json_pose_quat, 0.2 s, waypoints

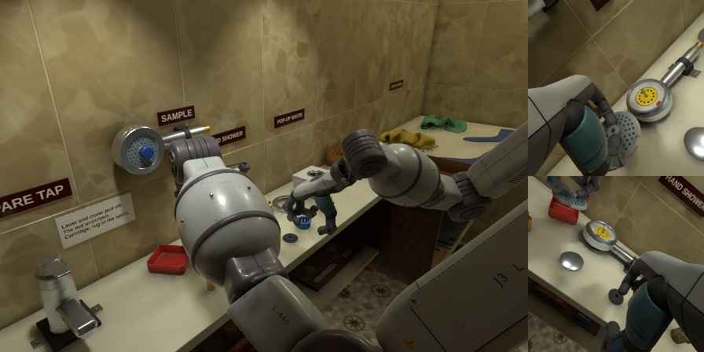R 602 61 867, 1 0 -100, 100 -1 1, 33, tips 24 22 137, 24 95 138, 9 55 92. L 787 274 901, -1 1 -100, -91 42 1, 6, tips 24 -38 133, 27 -74 135, 9 -56 79. Camera 226 749 1348, 55 -73 -39, -80 -60 -2
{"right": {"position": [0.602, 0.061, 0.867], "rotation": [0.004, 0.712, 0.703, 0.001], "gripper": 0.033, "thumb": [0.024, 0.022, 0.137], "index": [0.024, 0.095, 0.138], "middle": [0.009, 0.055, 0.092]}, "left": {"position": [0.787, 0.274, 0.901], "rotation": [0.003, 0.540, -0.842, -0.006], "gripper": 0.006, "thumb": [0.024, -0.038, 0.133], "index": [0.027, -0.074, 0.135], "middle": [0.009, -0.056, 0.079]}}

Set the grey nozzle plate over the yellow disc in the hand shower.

{"right": {"gripper": 0.032, "middle": [0.009, 0.055, 0.093]}, "left": {"position": [0.797, 0.247, 0.904], "rotation": [0.003, 0.471, -0.882, -0.007], "gripper": 0.000, "thumb": [0.025, -0.045, 0.130], "index": [0.028, -0.068, 0.132]}}
